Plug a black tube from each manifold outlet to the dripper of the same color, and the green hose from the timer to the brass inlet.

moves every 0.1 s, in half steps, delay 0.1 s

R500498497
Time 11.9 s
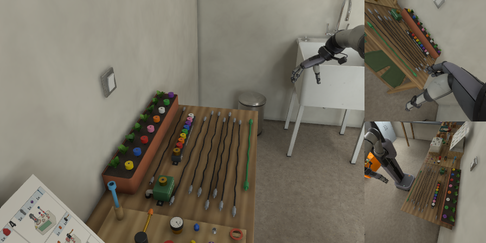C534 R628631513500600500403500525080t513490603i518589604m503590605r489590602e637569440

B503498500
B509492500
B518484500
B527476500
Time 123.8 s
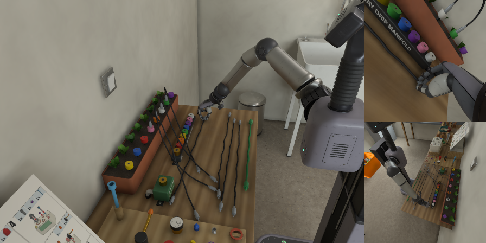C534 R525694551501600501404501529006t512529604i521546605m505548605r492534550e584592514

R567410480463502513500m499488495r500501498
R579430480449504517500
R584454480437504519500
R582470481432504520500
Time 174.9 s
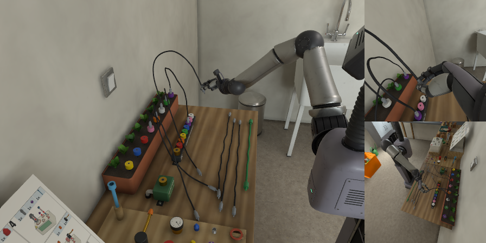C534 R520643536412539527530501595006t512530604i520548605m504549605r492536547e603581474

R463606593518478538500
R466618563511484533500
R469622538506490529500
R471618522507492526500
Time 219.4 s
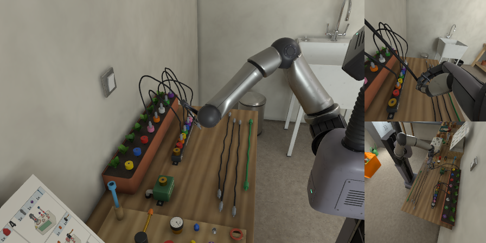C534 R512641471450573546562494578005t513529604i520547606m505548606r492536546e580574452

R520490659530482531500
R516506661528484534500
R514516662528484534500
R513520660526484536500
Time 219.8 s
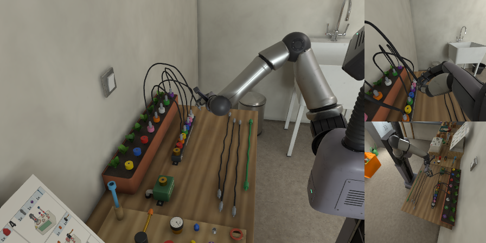C534 R514639498433554551556492582005t513529604i520547606m505548606r492536546e589575462

R511528660528482534500
R508538659526482536500
R498562651523482538500
R489588636517484536500
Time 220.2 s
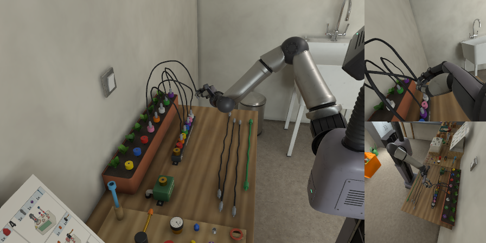C534 R515645525419531550549490587005t513529604i520547606m505548606r492536546e592585474

R476618603508486533500
R467638569502490529500
R464638541497492523500
R467626523499494514500
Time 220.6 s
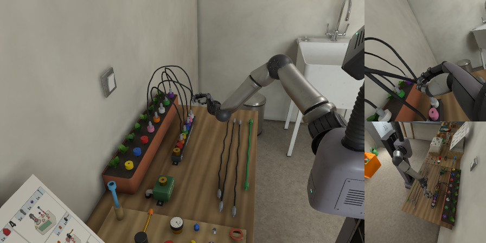C534 R510665539412516544544495590005t513529604i520547606m505548606r492536546e584606484

R475598513502496508500
R483572506505498501500
R492540502
R497518499
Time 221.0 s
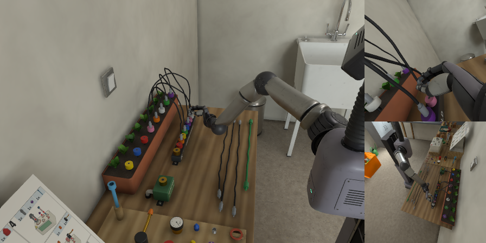C534 R506679541411512543543495590005t513529604i520547606m505548606r492536546e576618483

hold
hold
hold
hold
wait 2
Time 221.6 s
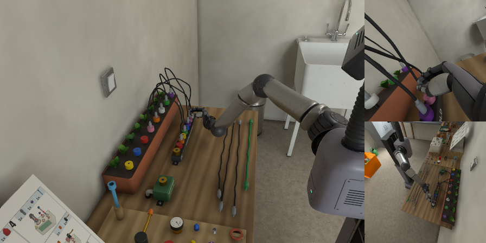C534 R506680541411512543543494590005t513529604i520547606m505548606r492536546e576619483

R500496496
hold
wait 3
R502500499503500501500
R503504498
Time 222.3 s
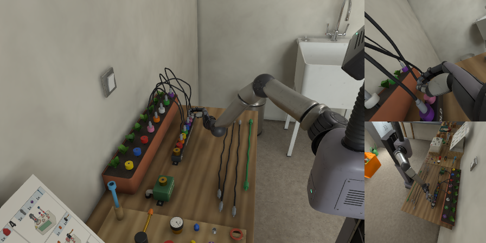C534 R506679541411512543543494590005t513529604i520547606m505548606r492536546e575619483

R502506496
R502506496
R501506497
R501508497
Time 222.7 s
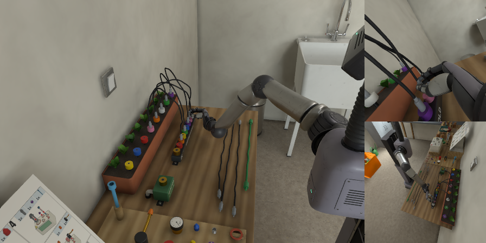C534 R506681540411512543543494590005t513529604i520547606m505548606r492536546e575620483

R501510497
R501512497500502500500
R500514496
R498516497
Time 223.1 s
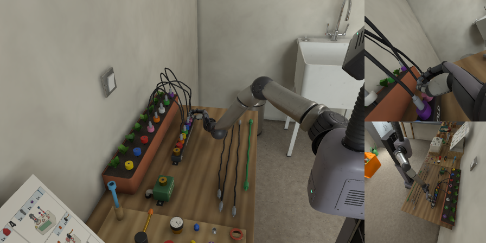C534 R506682540411511544543493590005t513530604i520547606m505548606r492536546e574622483

hold
R498514497
hold
hold
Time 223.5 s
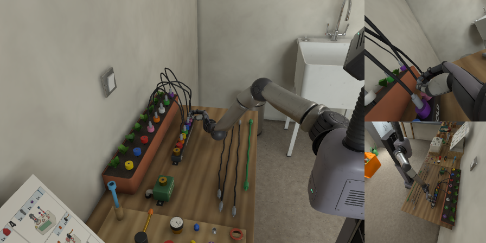C534 R506683540411510544544493590005t514530604i520547606m505548606r492536546e573623482

hold
R497514495
R496518493
R495522491
R493526492
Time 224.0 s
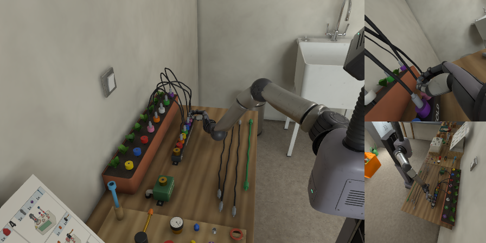C534 R506683540411510544544493590005t514531604i521548606m506549606r492536546e573623482

R493528492
R494532494
R494530494
hold
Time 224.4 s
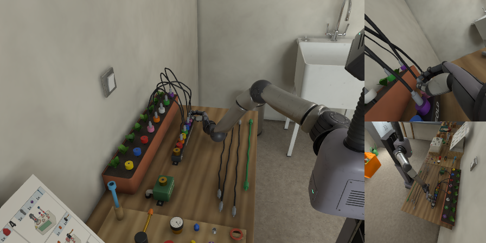C534 R506684539411509545544493589005t515533604i522550607m506551607r492536546e572625482

R496520498
R499512498
R499506498
R500502500
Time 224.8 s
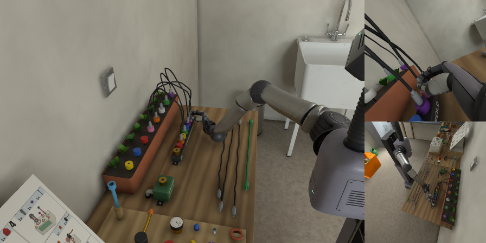C534 R506684540411510545544493590005t516533604i522551607m506551607r492536546e573624482

R500500500
R499500498
R499500498
hold
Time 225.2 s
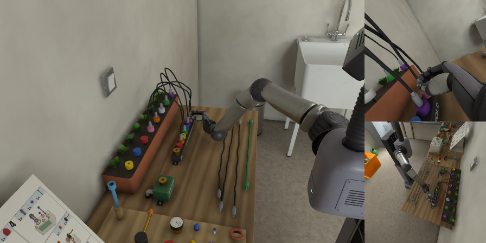C534 R506683540411511544544493590005t515533604i521550606m505551607r492536546e573623482

hold
R500498500
R502496503498498497500t500512495i498491496m499490495r500499502
R500488504490494480500t499500499i499500498m500499497r500498505
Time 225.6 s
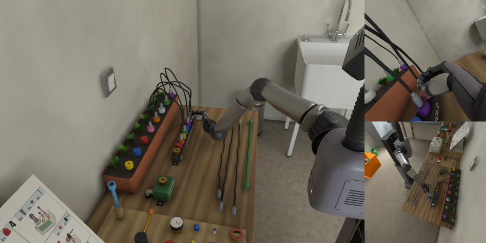C534 R506683540411512544543494590005t514532604i521549606m505550607r492536547e574622483

R500480504482488462500t498492500i500506499m500506498r500499505
R498472504474484450500t498492500i500508499m500507499r500499505
R497470502471482445500t499492500i500507500r500499505
R494470501471482441500t500496501i499503501
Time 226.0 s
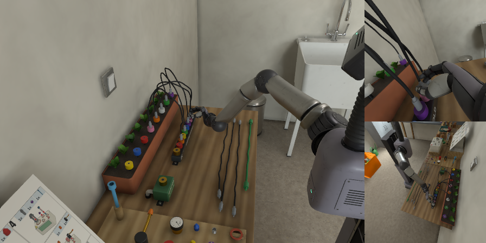C534 R506681541414538534535496594020t512523604i520556605m505556605r492534554e579611483

R494472501473482444500t500499501
R495476499481488460500t500501500i500499500
R496484498
hold
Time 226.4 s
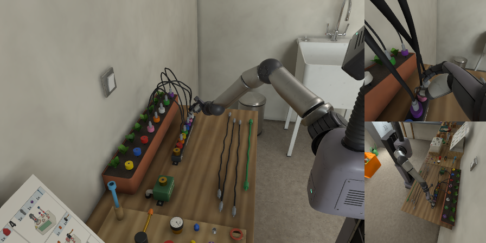C534 R505678541425562521527500596021t512522604i520556605m505557605r492534556e577601478

hold
hold
hold
R501498497500498500500t500504500i500496500m500496500
R502498496
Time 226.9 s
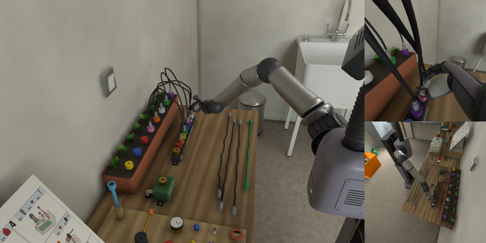C534 R505678541425563521527500596019t512523604i520555605m505556605r492534556e577601478

Rt500504500i500496500m500496500
Rt500504500i500496500m500496500
Ri500496500m500496500
Rt500504500i500495500m500496500
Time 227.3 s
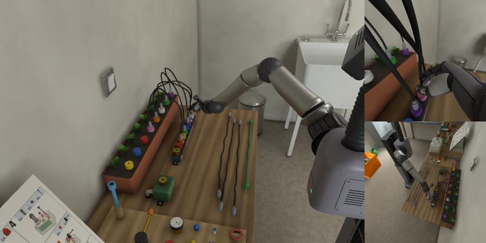C534 R506678541425563520526500597009t513528604i520549605m505550605r492534556e577601478

Rt500504500i500495500m500495500
Rt500504500i500495500m500495500
Rt500504500i500495500m500499500
Rt500505500i500495500m500501500
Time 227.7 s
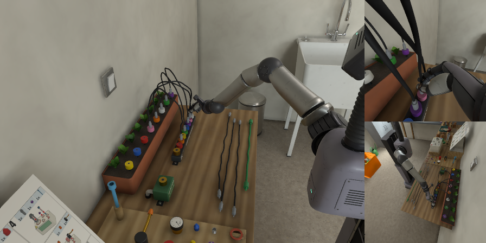C534 R506678541425563520526500597002t513531605i520544606m505547606r492534556e577601478

Rt500506499i500494498
Rt500508499
Rt500507498i498496499m500496499r500500499
Rt500513496i497494498m500493498r500500498
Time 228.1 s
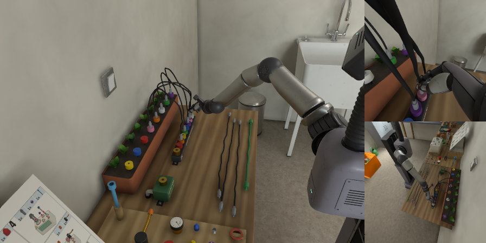C534 R506678541425563520526500597001t514531606i521542605m505547606r492534555e577601478

Rt500518493i496491496m500491496r500500497
hold
Rt500512497i498493498m499495498r500500498
R499504498t500511497r500500498
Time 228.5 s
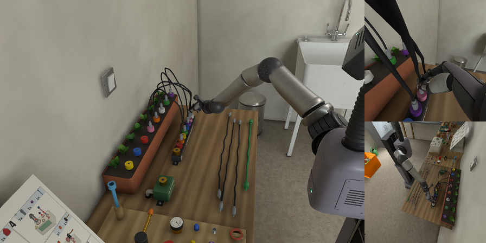C534 R506678541425563520526500596000t514532605i521542606m506547606r492534552e577601478

R498512501r500500498
R497520499r500501498
R497524499
R496522498499500498500t499512496
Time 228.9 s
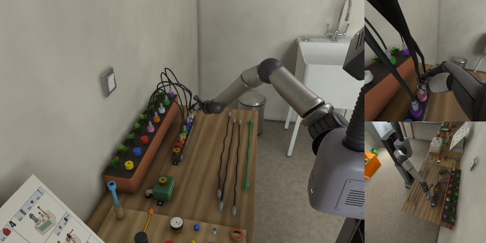C534 R505678541424562521526499596000t514532606i522543606m505548606r492534550e577602478

Rt499513495i496492497m500493497
R499520498t500514495r500501499
Rt500515494i496491496m499492496
Rt500516494i496490496m499491496
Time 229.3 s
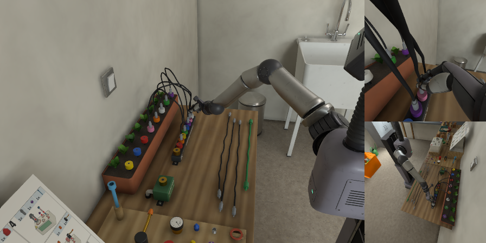C534 R505679541424562521526499596000t515533605i522543606m506548606r492535549e576603478

Rt500517494r500500499
R498520497t499517493m499490495r500500498
R497526495
R497532495
